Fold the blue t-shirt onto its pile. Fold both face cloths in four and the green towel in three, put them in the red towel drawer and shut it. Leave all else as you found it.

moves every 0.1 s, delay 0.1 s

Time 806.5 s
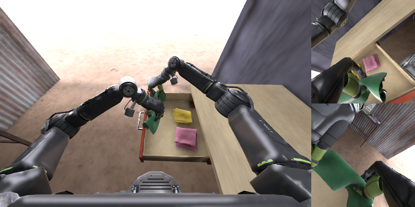C549 R500613366500600500400500501005t527526624i521548625m504543624r488547621l472587610e569572310 L499613322500600500400500500008t505476623i521456624m508451627r488452623l472412610e412590296 E500549

R500501499 L500501499
R500507499e498508500 L500507499e500508500
R500515499e499517500 L500515499e501517500
R501522498e499522500 L500522499e501522500
R501523499e499522500 L501524499e500522499
R500522499e498522500 L500522499e500522499
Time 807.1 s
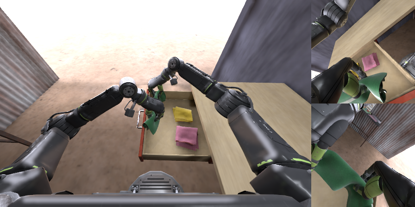C549 R500615366500600500400500501005t527526624i521548625m504543624r488547621l472587610e569572310 L499614322500600500400500500008t505476623i521456624m508451627r488452623l472412610e412591295 E500549

R500520499e498521500 L500520499e500521500
R500519499e498520500 L500519499e500520500
R500517499e499519500 L500518499e500519500
R500512499e499516501 L500512499e501517502
Re499509501 L500504499
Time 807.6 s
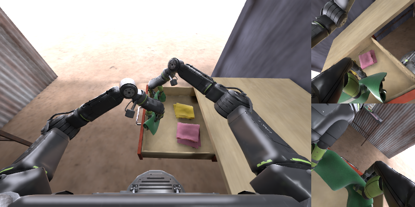C549 R500615366500600500400500501005t527526624i521548625m504543624r488547621l472587610e569573310 L499614322500600500400500500008t505476623i521456624m508451627r488452623l472412610e412592296 E500549

hold
hold
hold
hold
hold
